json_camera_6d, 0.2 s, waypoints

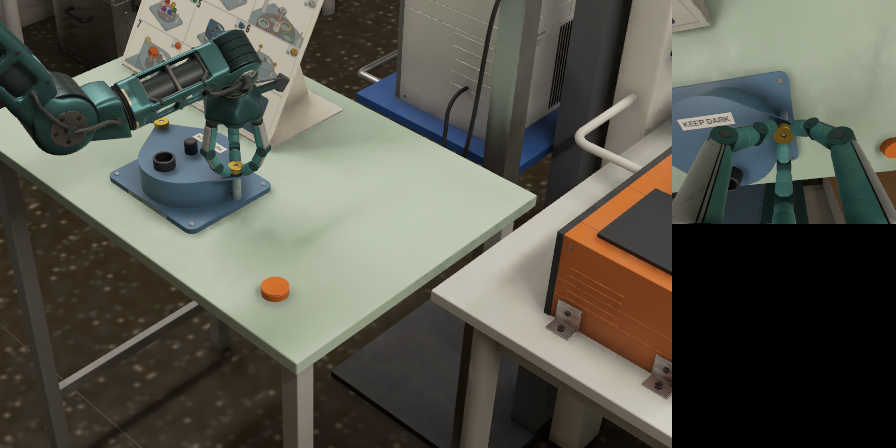R -160 -96 1792, -2 79 61, 13 60 -79, 20, tips 0 -18 152, 15 9 152, -16 9 152. Base. Camera 1979, 1 -79 -61
{"arm": {"position": [-0.160, -0.096, 1.792], "rotation": [0.992, -0.062, 0.113, 0.127, 0.604, -0.787], "gripper": 0.020, "thumb": [0.000, -0.018, 0.152], "index": [0.015, 0.009, 0.152], "middle": [-0.016, 0.009, 0.152]}, "base": [0.000, 0.000, 0.000]}

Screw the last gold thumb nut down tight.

{"arm": {"position": [-0.161, -0.097, 1.791], "rotation": [0.929, 0.234, -0.287, -0.370, 0.562, -0.740], "gripper": 0.004, "thumb": [0.000, -0.009, 0.147], "index": [0.003, 0.001, 0.145], "middle": [-0.001, 0.001, 0.145]}, "base": [0.000, 0.000, 0.000]}
